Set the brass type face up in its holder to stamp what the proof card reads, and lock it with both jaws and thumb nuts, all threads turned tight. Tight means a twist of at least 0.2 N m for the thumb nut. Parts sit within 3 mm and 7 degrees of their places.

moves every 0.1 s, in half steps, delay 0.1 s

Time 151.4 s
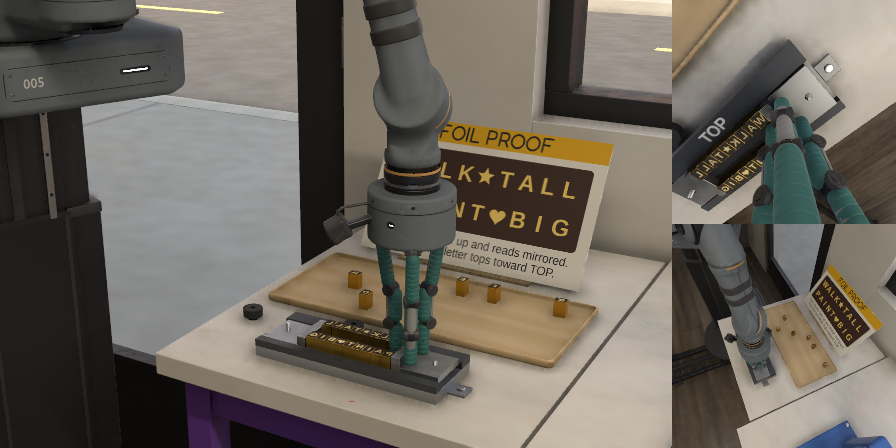C521 R521644521500600500586500449020e499515525

R500504500
hold
R500500500
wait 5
R500500500500500500510
R500500500500500500507
hold
hold
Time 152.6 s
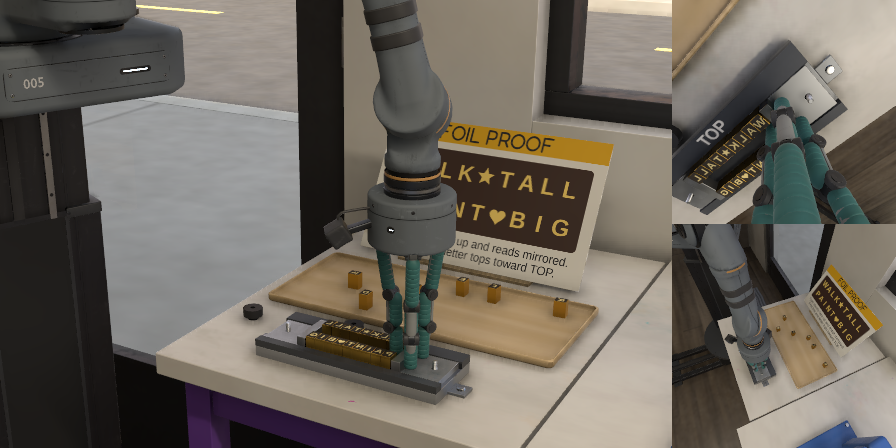C521 R521645521500600500586500449020e499516525

hold
hold
hold
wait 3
R500486500
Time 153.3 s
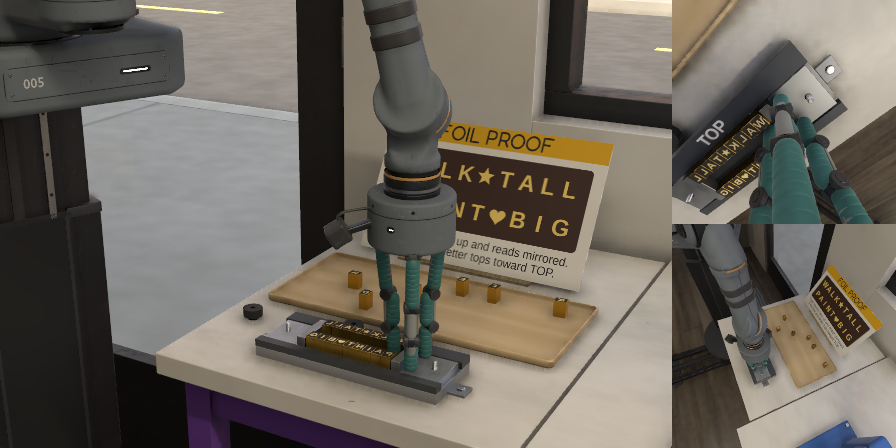C521 R521645521500600500586500449027e499516525

R498472501500500500505
R497472504500498500500
R495482509500494500500
R486494527500486500500
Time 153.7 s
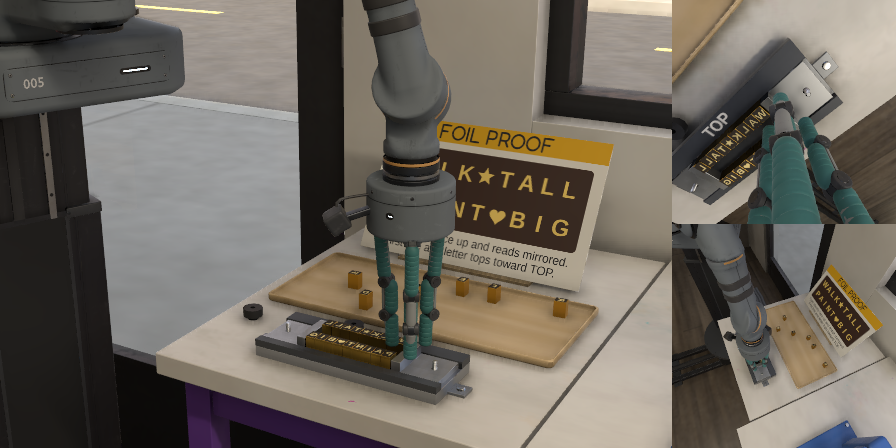C521 R521641521500600500586500449032e498512526

R476500545500478500500
R464500567500466500500
R457500584500458500500
R454500587500458500500
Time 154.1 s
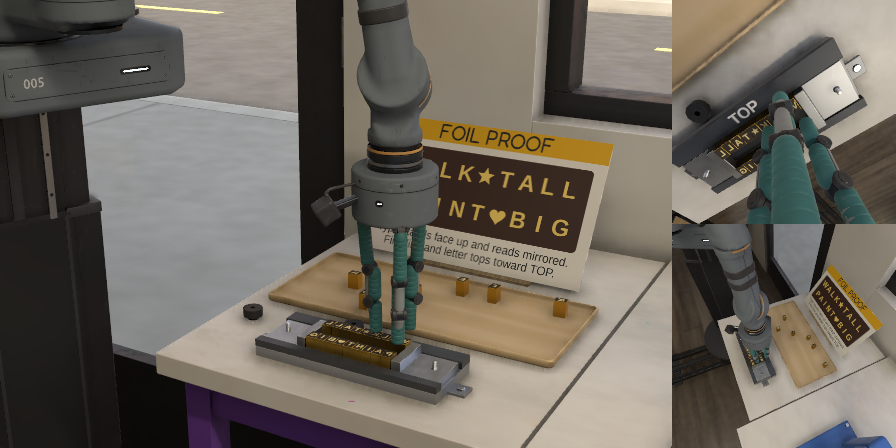C521 R515640530500600500594500465032e498509532

R455502585501458502500
R464510567501468502500
R476516545501478502500
R488518521501488502500
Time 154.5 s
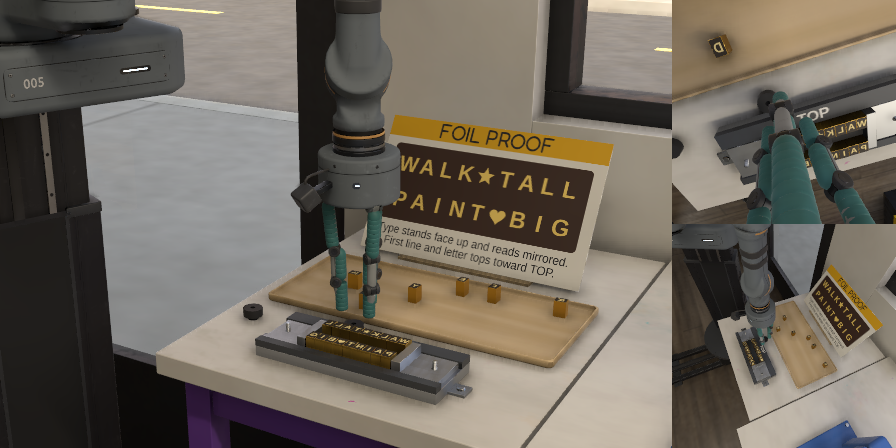C521 R506641548500600500600500494032e498508547

R498516505
R503508501
hold
hold
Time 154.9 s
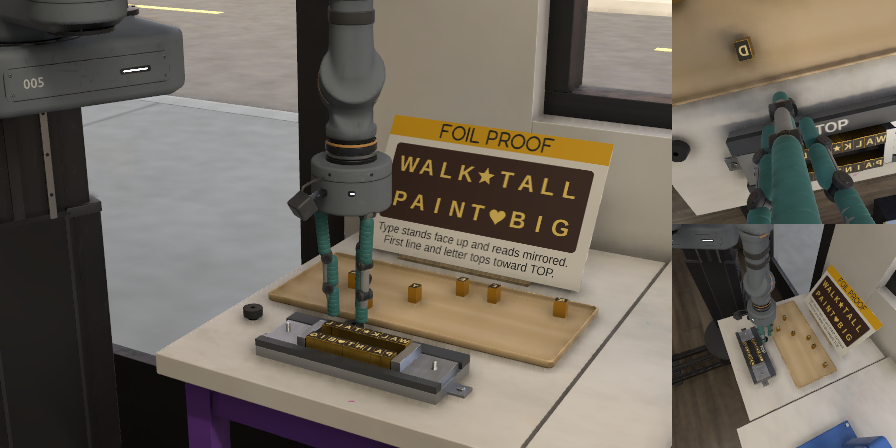C521 R504644551500600500600500500032e496511550

hold
hold
hold
R500488500
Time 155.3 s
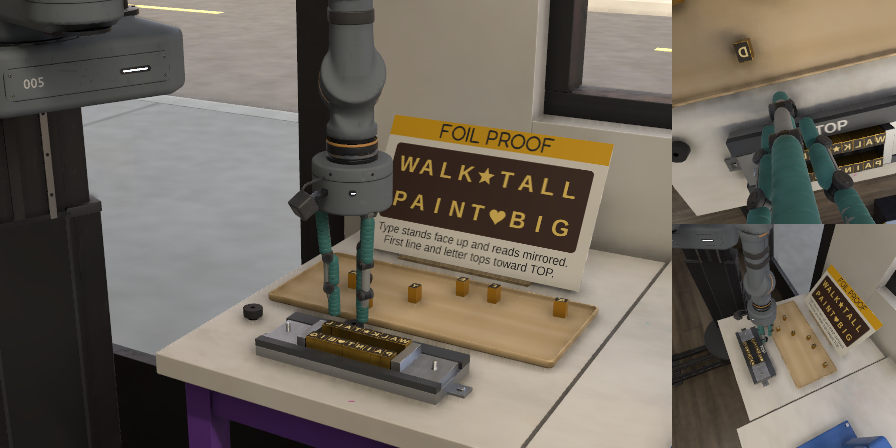C521 R504644551500600500600500500032e496511549

R500478500499500498503
R498480501500498500500
R501490502
R503506501500494500500
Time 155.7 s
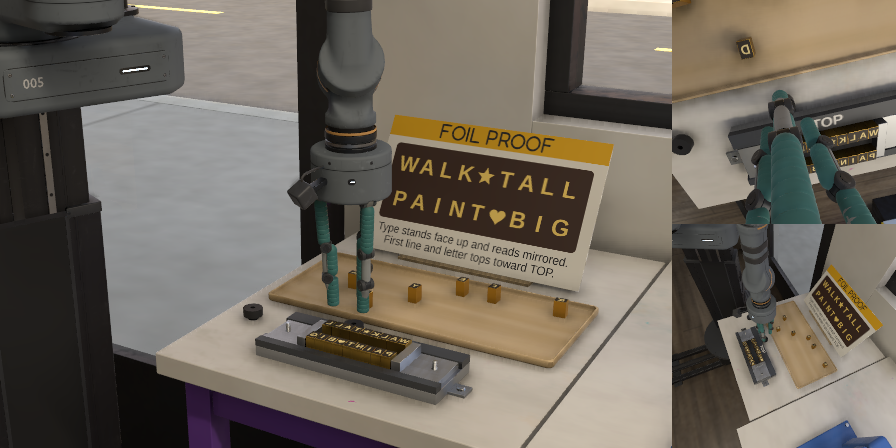C521 R504640551500600500600500500035e495508549

R503516501500492500500
R501518502500494500500
R503516501
hold
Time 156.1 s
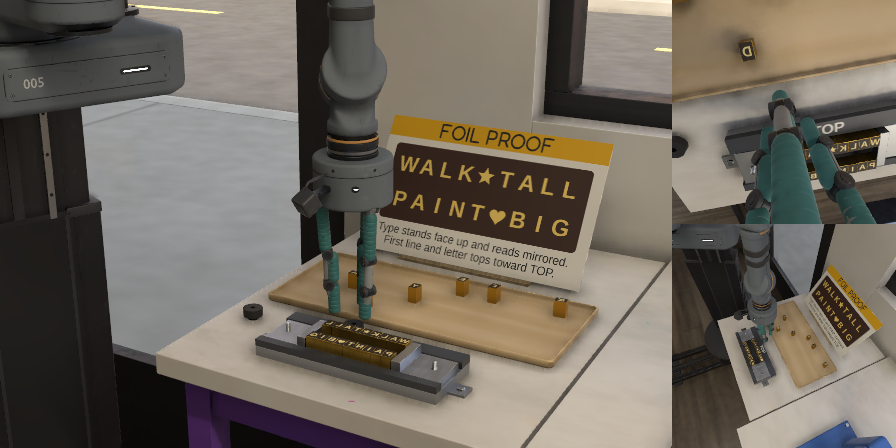C521 R505644551500600500600500505035e496510550

R499502498
hold
hold
hold
R500506500500502500500
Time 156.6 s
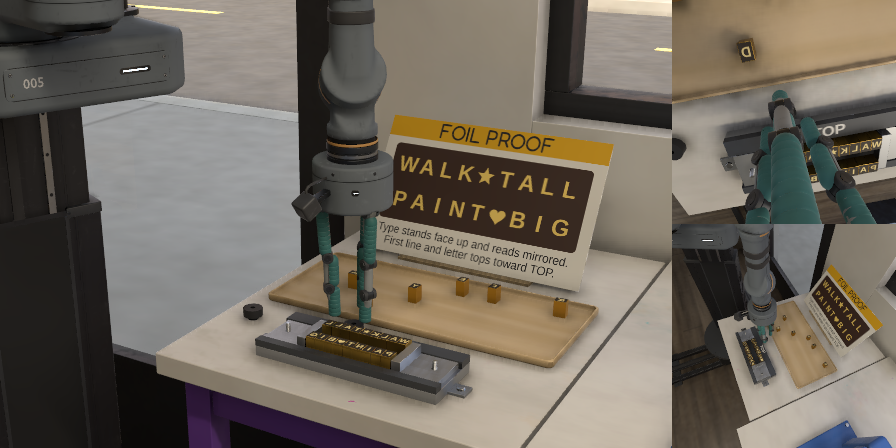C521 R505644551500600500600500505035e496511549

R500510500500506500500
R501510502500506500500
R501510502500506500500
R500512500500506500500
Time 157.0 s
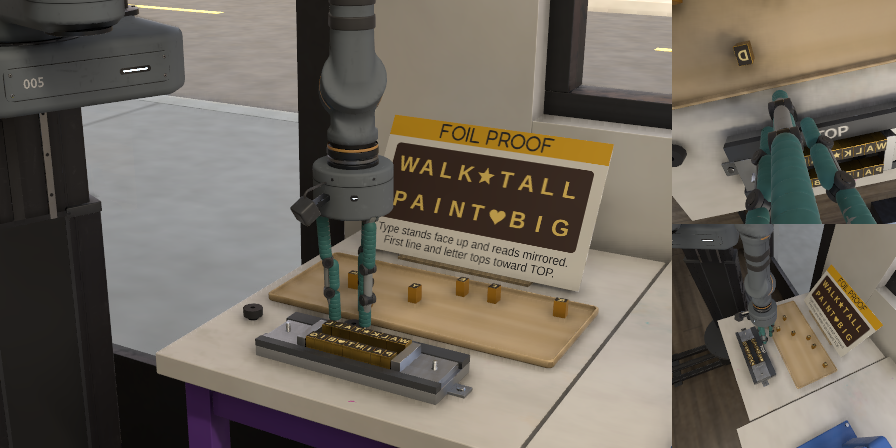C521 R505646551500600500600500501035e496513550

R500512500
R500510500
R499508498
R499504498500500500494
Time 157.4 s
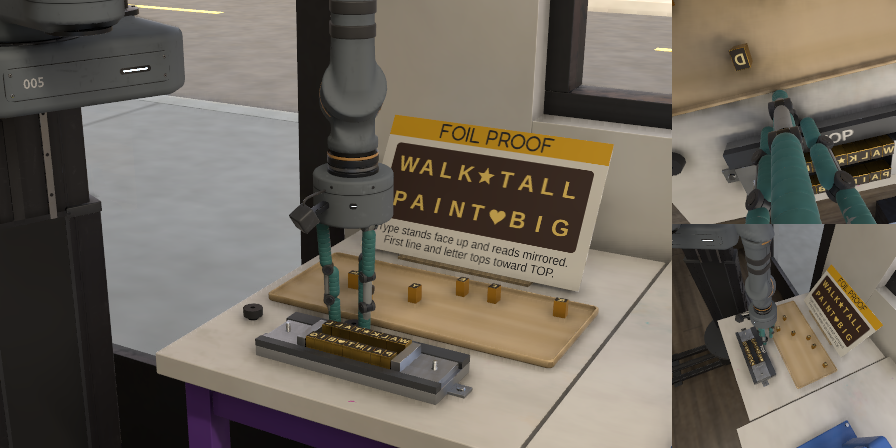C521 R505648551500600500600500499035e497515550

R499504498
R498504496
R496508496
R496510497
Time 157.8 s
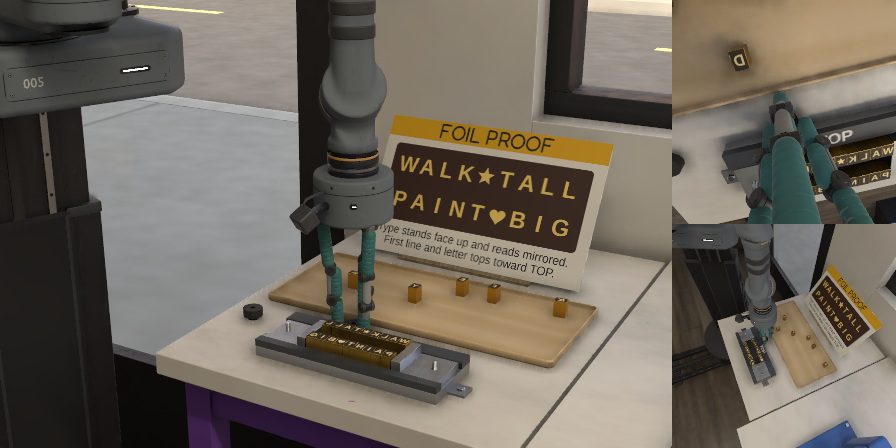C521 R505649551500600500600500499029e496516550

R499508498500500500491
Re487502495
hold
hold
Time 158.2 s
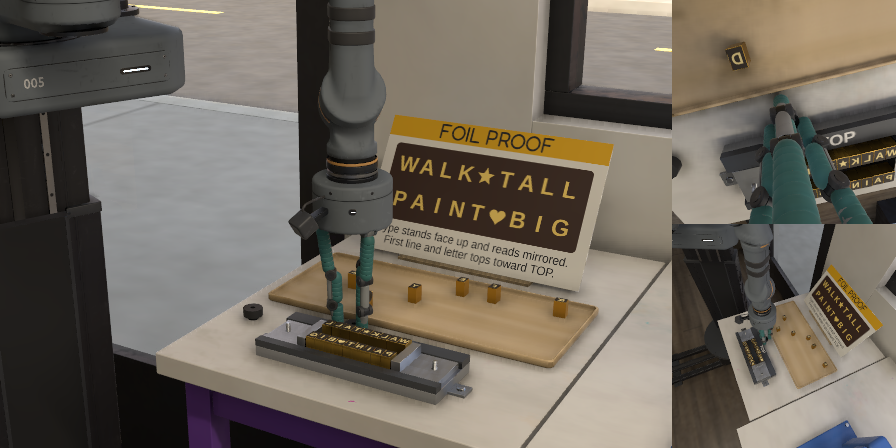C521 R505650551500600500600500499025e496517549

R500500500500500500493
hold
hold
hold
R500482500
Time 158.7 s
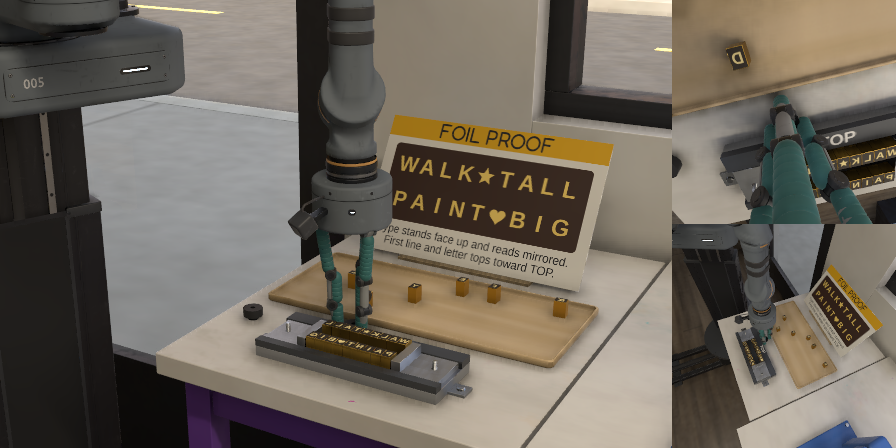C521 R504650551500600500600500499024e496517549

R500464500
R499452498
R502452495500498500500
R512470483500488500500
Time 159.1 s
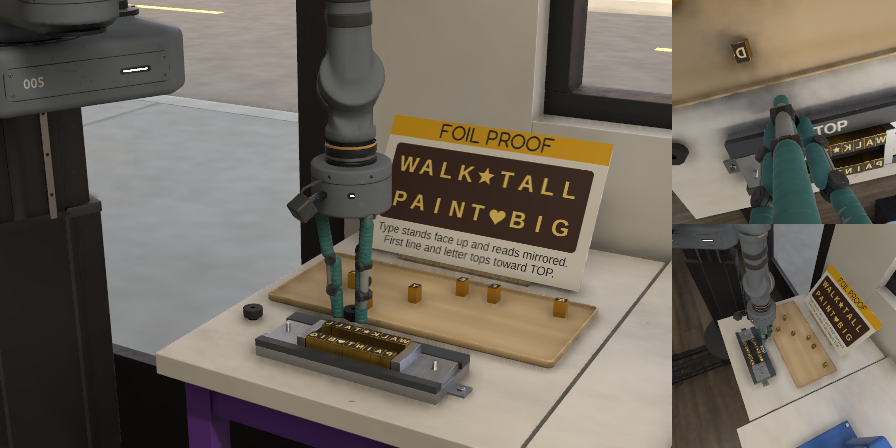C521 R504643550501600500600499499024e494511549

R523490466499474503500
R541498442500458500500
R551500423500446500500e526508440
R558500414499440498500e520510437
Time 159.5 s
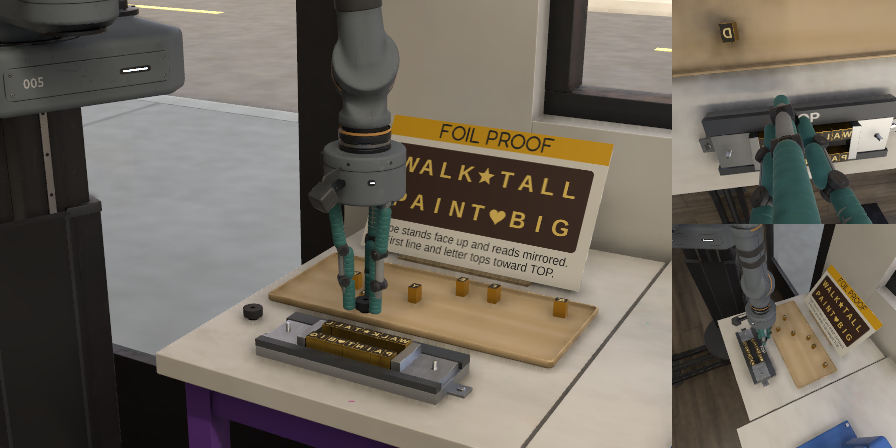C521 R510639543500600500598500519024e494508542

R559500413497436499500
R554500415497438499500
R550500424497446499500
R538502446496460497500
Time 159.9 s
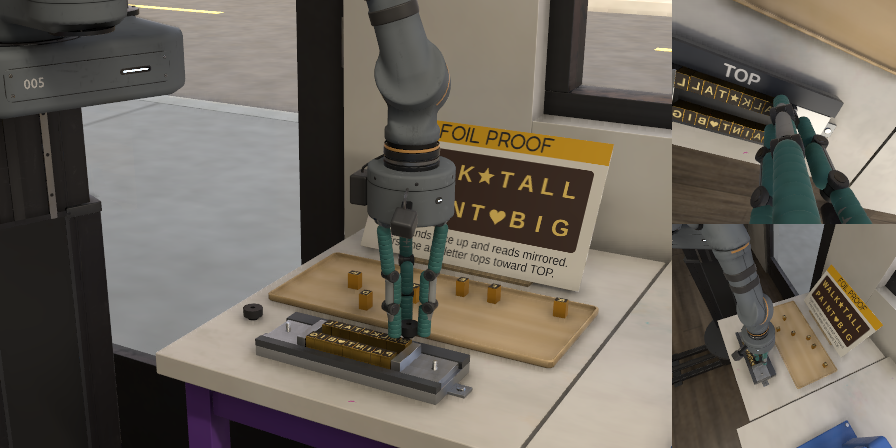C521 R522639525499600501579500561024e497512528

R523504469499476498500
R509504487499488498500
R503504496
R502504499
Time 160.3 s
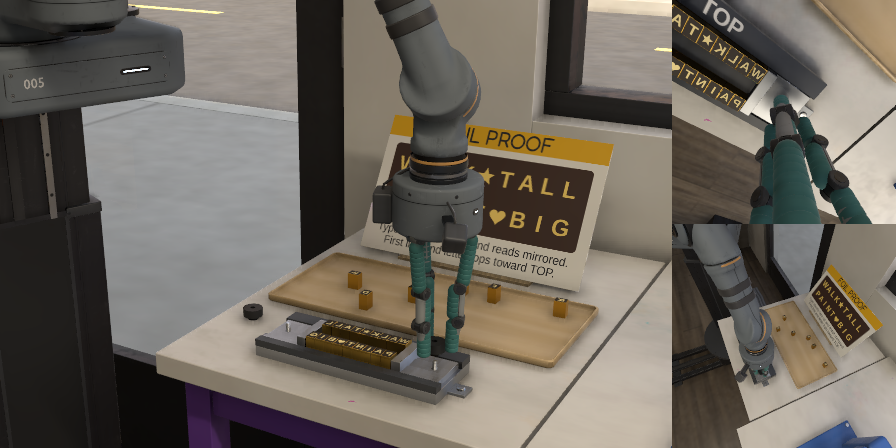C521 R528640516500600501565500576024e497516523

hold
hold
hold
R500502500
R500506500
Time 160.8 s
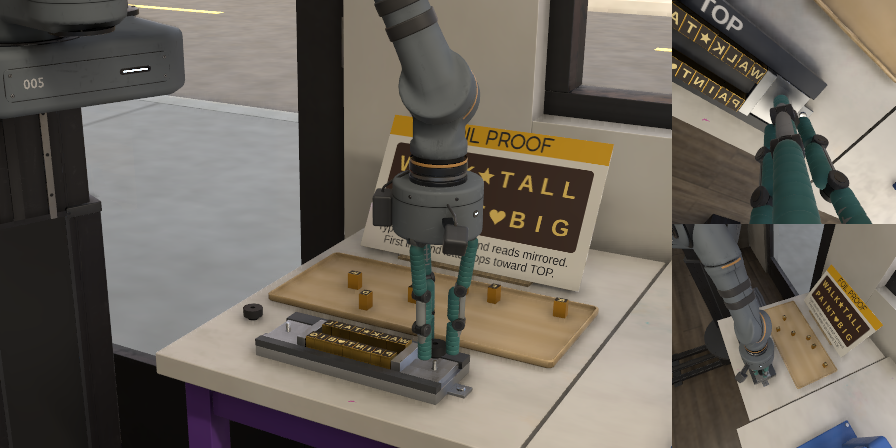C521 R528641516500600500565500576024e497516523

R502508499
R502510499
R500512500
R498510501
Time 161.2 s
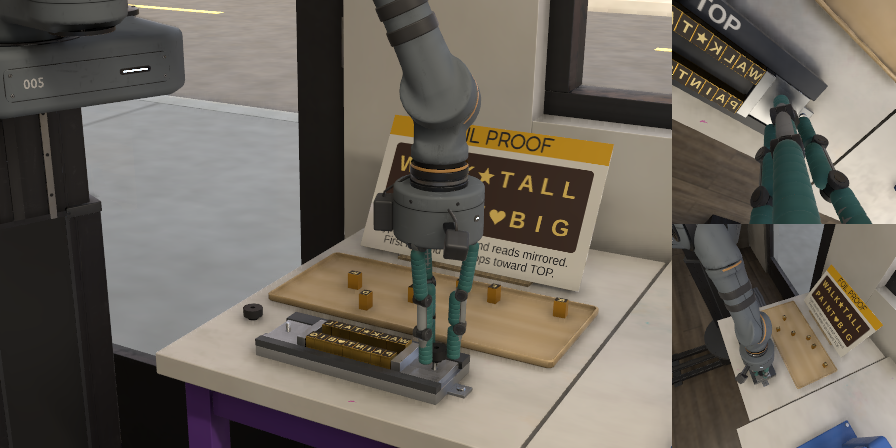C521 R528642516500600500565500576024e497518523

R500508500
hold
hold
R500500500500528500500
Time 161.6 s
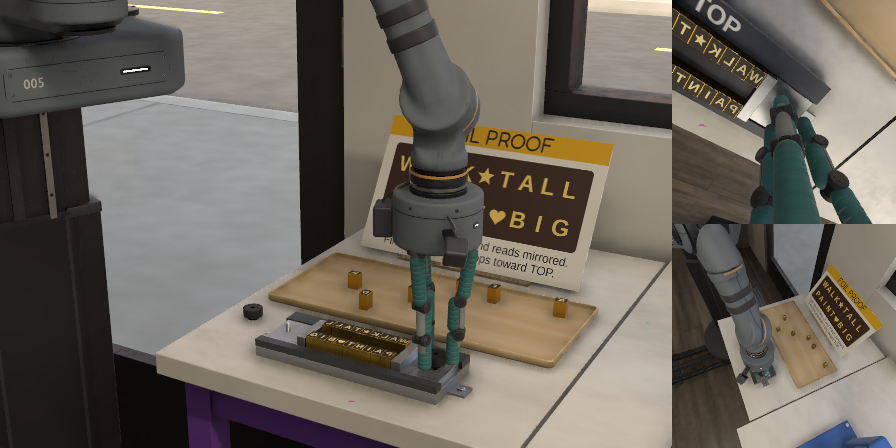C521 R528644516500600500565500576024e498519523

R500500500500560500500
R500500500500588500500
R500500500500606500500
R500500500500614500500
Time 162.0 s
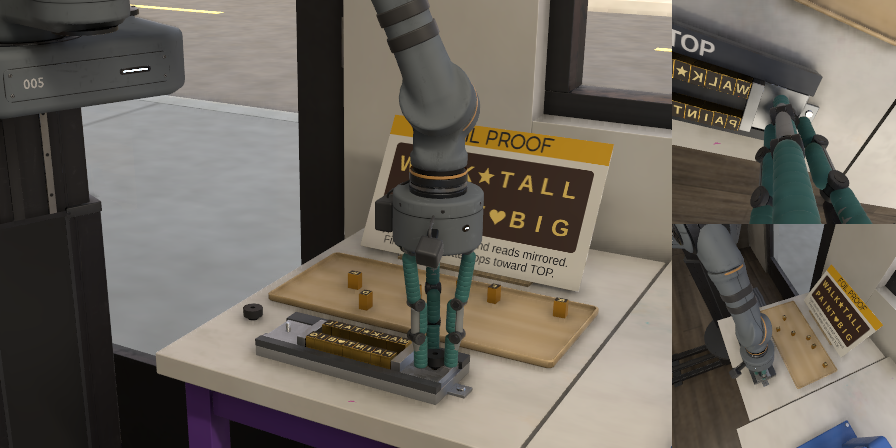C521 R528644516500600500590500544024e498519523

R502500499502614499500
R502500499502616499500
R499500498500618500500
R499500498502616499500
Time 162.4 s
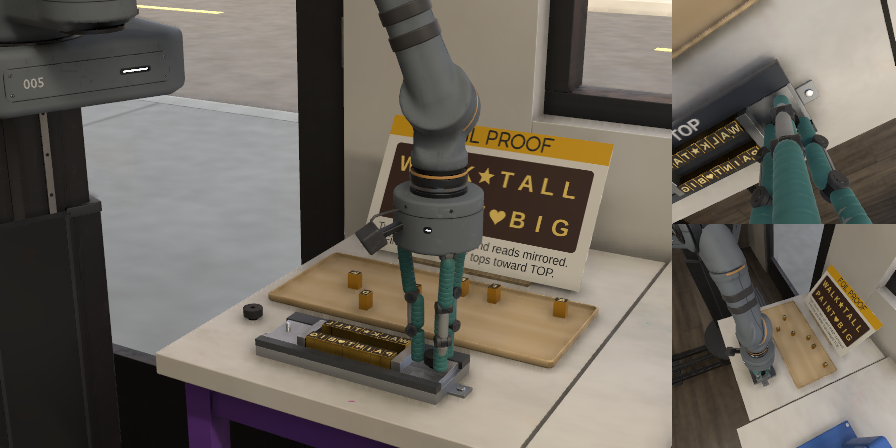C521 R528644517500600500591500459024e499518524

R499500498502616499500
R499500498500616500500
R499500498500616500500
R499502498502616499500
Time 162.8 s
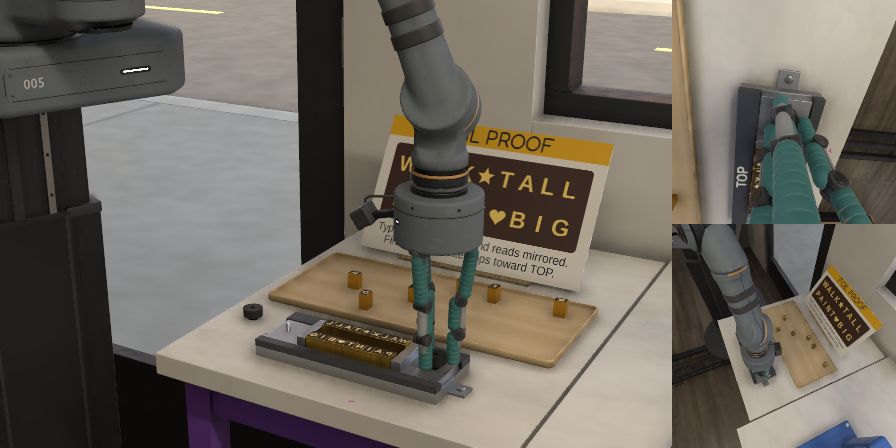C521 R528644517500600500526500403024e501518524

R499502498502618499500
R499502498500616500500
R499502498500616500500
R499502498499616498500
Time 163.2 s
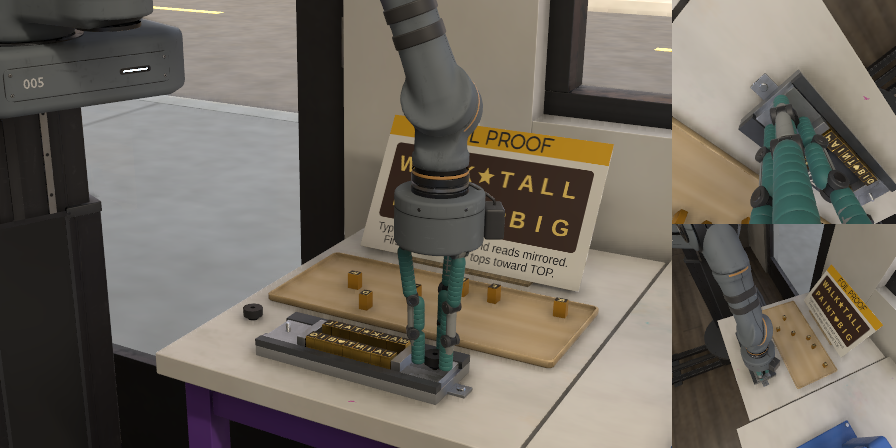C521 R528644517499600500442500419024e502517525

R499502498500616500500
R499502498502616499500
R499502498499616498500
R499502498500618500500
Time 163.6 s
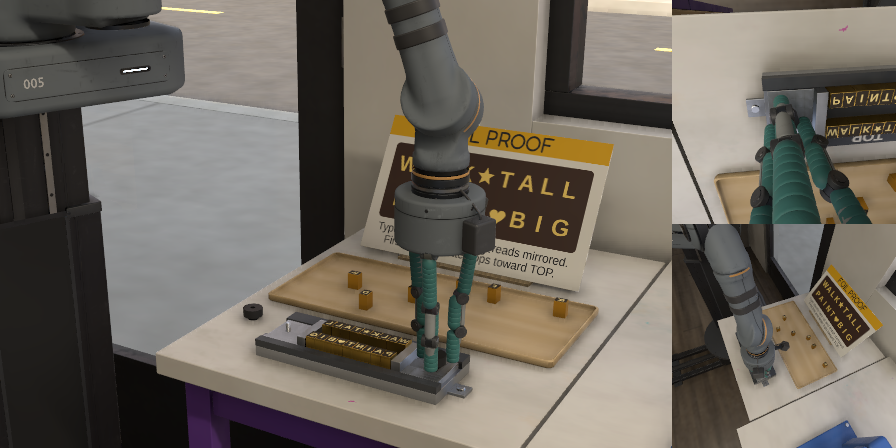C521 R528644516500600500400500494024e503517525

R499502498500618500500
R499502498500616500500
R499502498500616500500
R499502498500614500500
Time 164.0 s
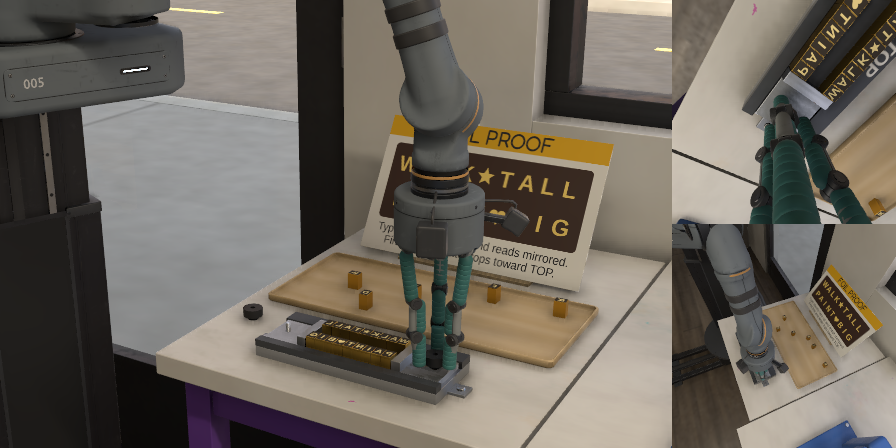C521 R528644516500600500433500575024e504517526

R499502498500608500500
R499502498499566498500
R499500498499522498500
hold
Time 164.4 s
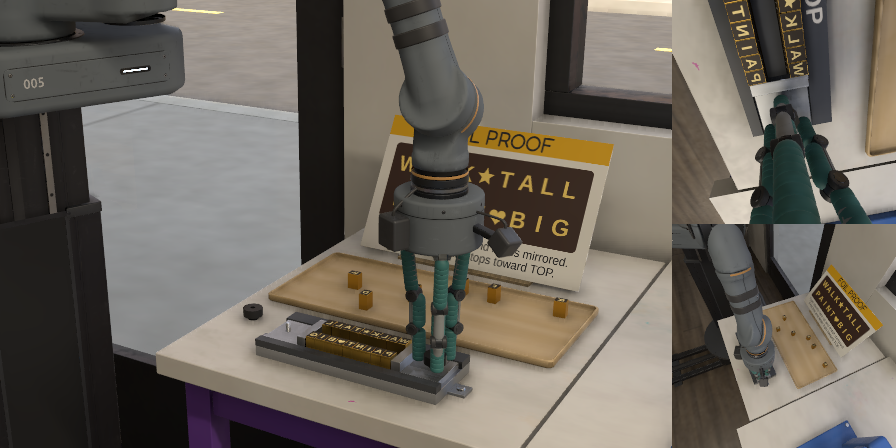C521 R528644516500600500499500600024e504517528

hold
R500500500
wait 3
R500500500500500500510
R500500500500500500506
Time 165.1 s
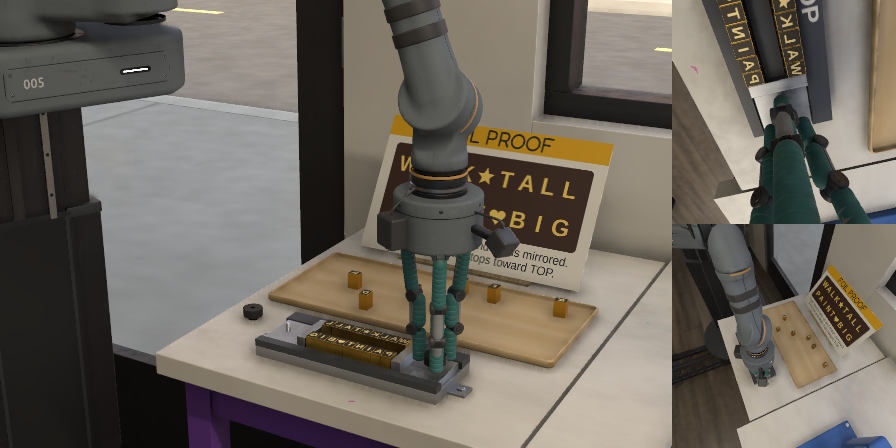C521 R528644516500600500501500600024e504517528

hold
hold
R500500500500498500500
R500500500500476500500
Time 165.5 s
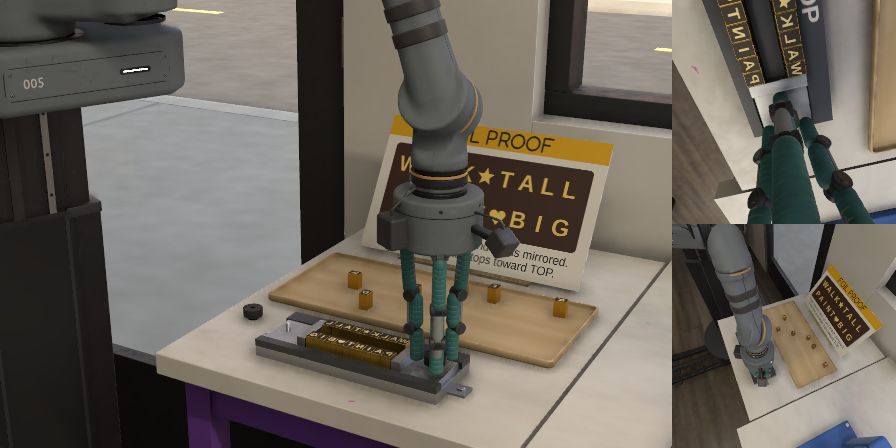C521 R528644516500600500501500600031e504517528

R502500499500448500500
R502502499500420500500
R500502500500400500500
R500500500500390500500
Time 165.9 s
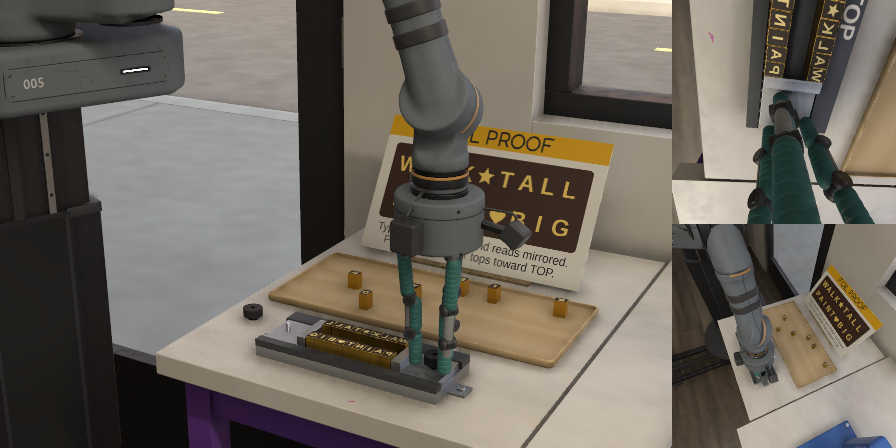C521 R528644516500600500456500590031e504517527

R500500500500388500500
R500500500500388500500
R500500500500388500500
R500500500500388500500
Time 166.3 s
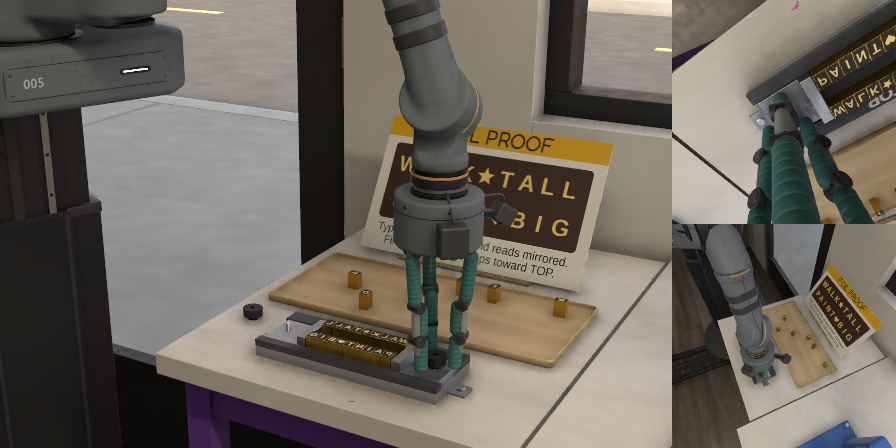C521 R528644516500600500403500525031e503517526

R500500500500388500500
R500500500500388500500
R500500500500388500500
R500500500500388500500
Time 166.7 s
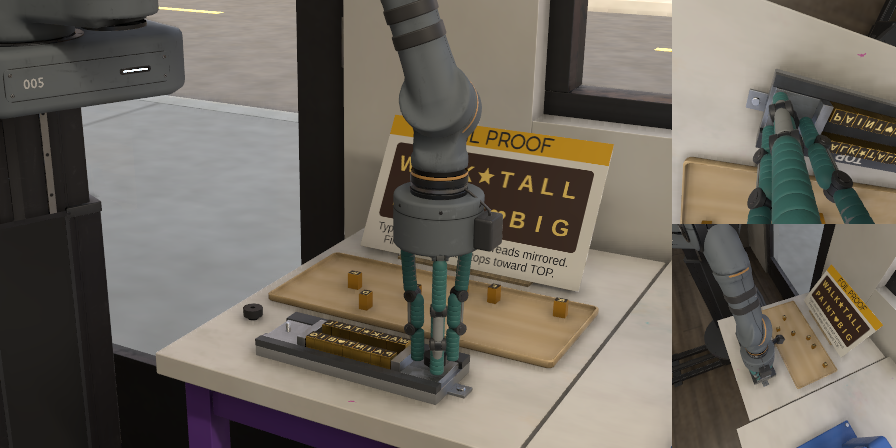C521 R528644516500600500418500443031e502517525

R500500500500388500500
R500500500500388500500
R501500502498388501500
R500502500498388501500
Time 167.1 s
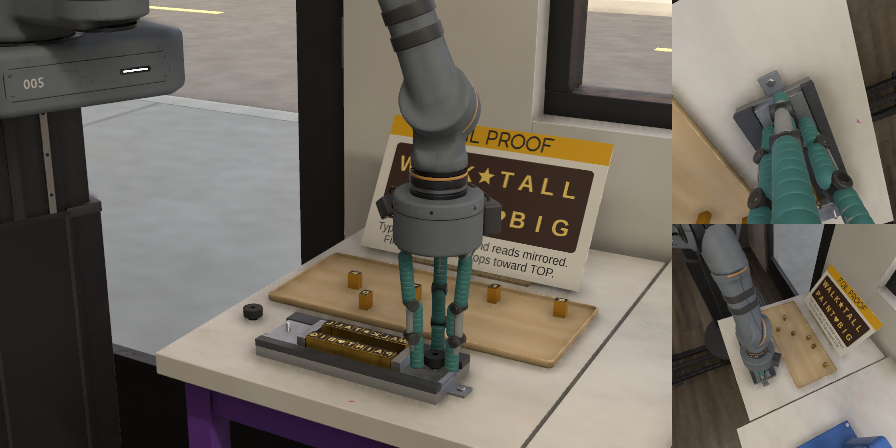C521 R528644516500600500490500401031e501518524

R500502500500388500500
R500500500500388500500
R500498500500388500500
R500500500500388500500
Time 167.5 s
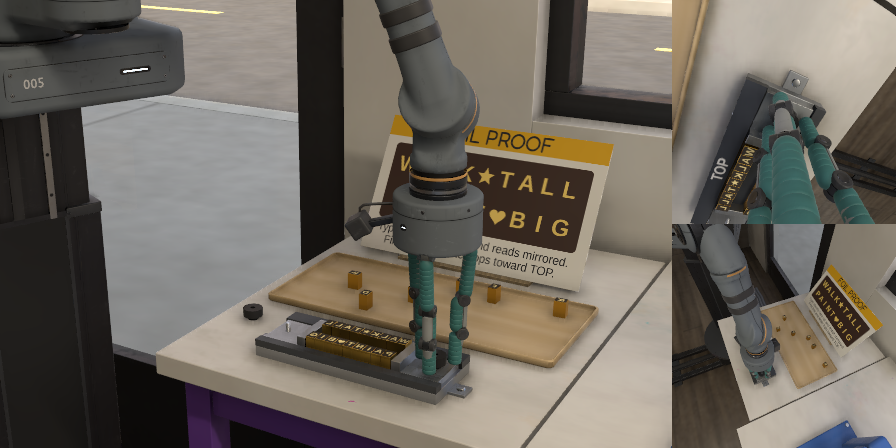C521 R528644516500600500569500428031e500518524

R500500500498388501500
R500500500498388501500
R501500502500388500500
R500500500500388500500
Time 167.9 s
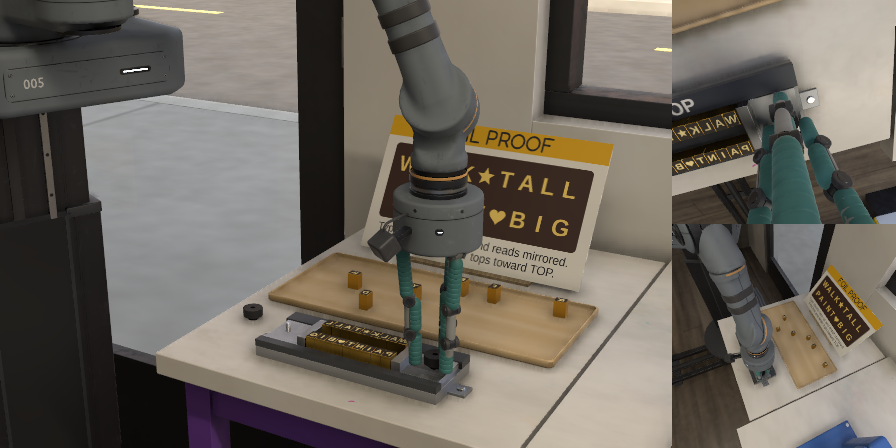C521 R528644516500600500600500505031e499519524

R500500500498390501500
R500500500498426501500
R500500500500472500500
hold
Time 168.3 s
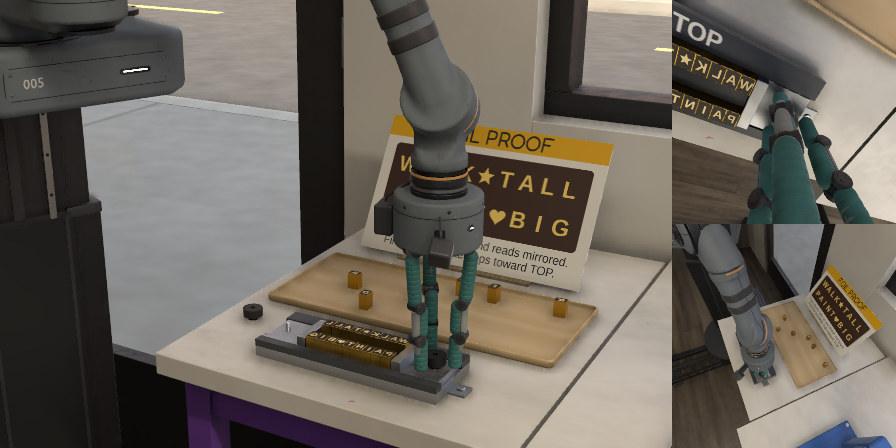C521 R528644516500600500576500565031e498520523

hold
R500500500500530500489
R500500500500562500500
R501502502500586500500
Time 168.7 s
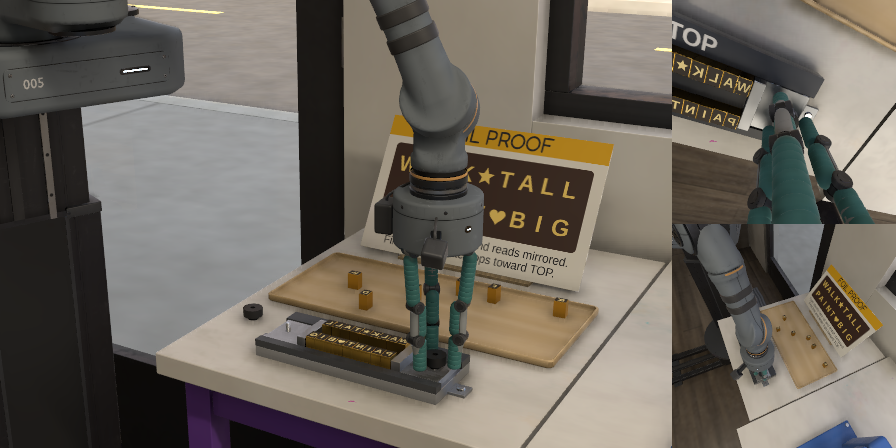C521 R528644516500600500585500552031e498520523

R501502502502604499500
R500500500502610499500
R500500500500610500500
R500500500500612500500
